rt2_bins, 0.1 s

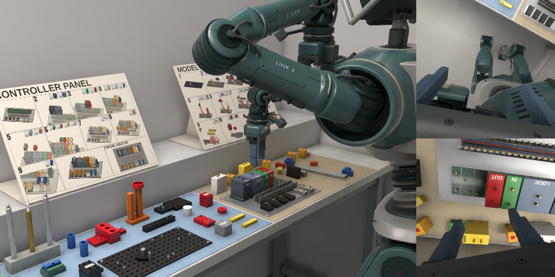R 470 -177 895, -1 0 -100, -14 99 0, 68. L 165 154 1195, 0 0 -100, 0 -100 0, 110. Base. Camera -240 1248 1416, 52 -81 -28, -84 -54 0

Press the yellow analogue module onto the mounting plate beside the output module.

0 131 127 128 128 128 167 97 128 128 128 128 128 128 0 128 128 128
